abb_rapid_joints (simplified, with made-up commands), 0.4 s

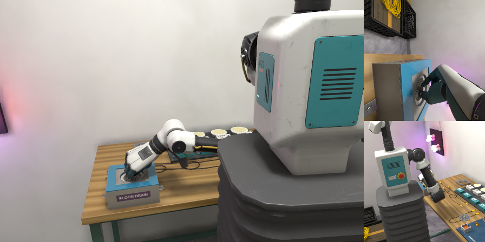R joints -16 16 121 9 -51 -46, 409 -314 894, 43 -48 -77, 74 67 0, 0, tips 15 36 125, 16 58 126, 7 44 67, -10 41 59, -21 40 54. Torso joints 425. Base. Camera 260 518 1384, -4 -94 -34, -100 5 -4
MoveAbsJ [-16.4,15.9,121.1,8.7,-51.4,-45.9], v10, fine, tool0;
g_MoveTo 0.3;
Set_thumb [15.3,35.7,124.7];
Set_index [15.7,58.1,125.8];
Set_middle [6.5,43.9,66.8];
Set_ring [-9.5,40.8,59.2];
Set_little [-21.4,40.3,53.5];
Set_torso [425.4];
Set_base [0.0,0.0,0.0];

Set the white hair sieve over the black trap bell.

g_MoveTo 5.6;
Set_thumb [14.7,31.0,124.9];
Set_index [14.8,62.6,126.1];
Set_middle [6.5,43.8,66.6];
Set_ring [-9.6,41.0,59.1];
Set_little [-21.2,40.3,53.4];
